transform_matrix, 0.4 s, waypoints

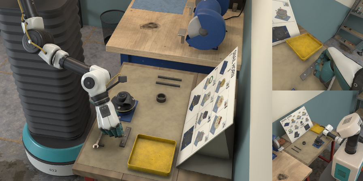R 514 -600 37, 34 12 -93, 33 -94 0, 0, tips 18 35 106, 19 54 107, 6 44 68, -10 41 60, -21 41 54. Base. Camera 726 -1465 1010, -14 75 -65, 98 18 0
matrix: 0.882 0.328 0.337 0.514 0.307 -0.945 0.116 -0.600 0.357 0.001 -0.934 0.037; gripper: 0.000; thumb: 0.018 0.035 0.106; index: 0.019 0.054 0.107; middle: 0.006 0.044 0.068; ring: -0.010 0.041 0.060; little: -0.021 0.041 0.054
base: 0.000 0.000 0.000

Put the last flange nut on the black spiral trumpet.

matrix: 0.931 0.029 0.364 0.487 0.029 -1.000 0.007 -0.522 0.364 0.004 -0.931 0.073; thumb: 0.018 0.038 0.105; index: 0.019 0.051 0.106; middle: 0.006 0.044 0.067; ring: -0.011 0.041 0.060; little: -0.021 0.040 0.054
